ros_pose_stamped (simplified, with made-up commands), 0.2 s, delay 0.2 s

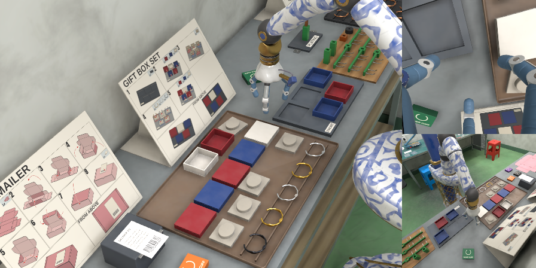R 578 -161 69, 1 -1 -100, 70 71 -1, 90, tips 0 -54 147, 46 27 147, -46 26 146. Base. Camera -44 1222 1172, 42 -65 -63, -86 -50 -6
pose: {position: {x: 0.5784, y: -0.1609, z: 0.0688}, orientation: {x: 0.378, y: 0.926, z: -0.005, w: 0.005}}
gripper: {position: 0.0901}
thumb: {thumb_x: 0.0000, thumb_y: -0.0536, thumb_z: 0.1467}
index: {index_x: 0.0457, index_y: 0.0266, index_z: 0.1468}
middle: {middle_x: -0.0457, middle_y: 0.0261, middle_z: 0.1465}
base: {forward: 0.0000, left: 0.0000, turn_left: 0.000}

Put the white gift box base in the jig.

pose: {position: {x: 0.6093, y: -0.0449, z: 0.0697}, orientation: {x: 0.443, y: 0.896, z: -0.003, w: 0.004}}
gripper: {position: 0.0912}
thumb: {thumb_x: 0.0000, thumb_y: -0.0541, thumb_z: 0.1467}
index: {index_x: 0.0460, index_y: 0.0271, index_z: 0.1467}
middle: {middle_x: -0.0461, middle_y: 0.0265, middle_z: 0.1464}
base: {forward: 0.0000, left: -0.0002, turn_left: 0.000}
